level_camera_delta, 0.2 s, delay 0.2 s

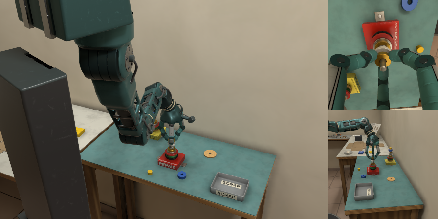R 15 827 1192, -1 100 -2, -88 -2 -47, 22, tips 0 -20 152, 16 9 152, -16 9 152. Base. Camera 949, -1 50 87, 100 2 0

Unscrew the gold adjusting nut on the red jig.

R500499500502435499485t500520490i479486487m522485486
